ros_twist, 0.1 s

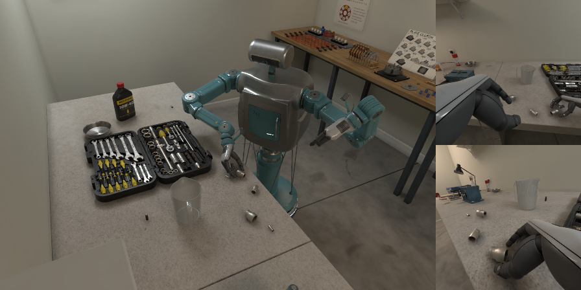R 563 88 869, 5 73 -69, 100 -8 -1, 28, tips 15 17 124, 15 76 125, 6 44 74. L 519 394 1143, -6 -61 -79, -100 9 0, 17, tips 15 -24 124, 15 -70 126, 7 -43 74. Base. Camera 1537 647 1807, -67 -47 -57, -57 82 1

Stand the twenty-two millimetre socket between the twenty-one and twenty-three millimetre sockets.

right_twist: {linear: {x: 0.002, y: 0.005, z: -0.005}, angular: {x: 0.00, y: 0.00, z: 0.00}}
right_gripper: {position: 0.027}
right_thumb: {thumb_x: 0.000, thumb_y: 0.000, thumb_z: 0.000}
right_index: {index_x: 0.000, index_y: 0.000, index_z: 0.000}
right_middle: {middle_x: 0.000, middle_y: 0.000, middle_z: 0.000}
left_twist: {linear: {x: 0.000, y: 0.000, z: 0.000}, angular: {x: 0.00, y: 0.00, z: 0.00}}
left_gripper: {position: 0.016}
left_thumb: {thumb_x: 0.000, thumb_y: 0.000, thumb_z: 0.000}
left_index: {index_x: 0.000, index_y: 0.000, index_z: 0.000}
left_middle: {middle_x: 0.000, middle_y: 0.000, middle_z: 0.000}
cmd_vel: {linear: {x: 0.000, y: 0.000}, angular: {z: 0.00}}
